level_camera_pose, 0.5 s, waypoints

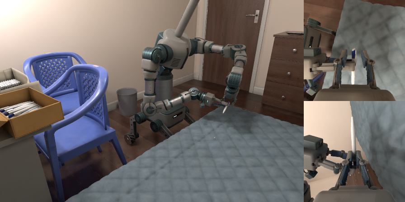R 457 571 1217, 84 18 -51, -8 98 21, 9. L 484 557 1234, 12 87 48, 84 17 -51, 41. Base. Camera 691, -1 40 92, 100 2 0
R614643554584518449492598521009 L621639559512587548584517449041 B500500500

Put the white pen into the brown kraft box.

R614643554584518449492598521000 L628630568512587548585517449041 B499499500
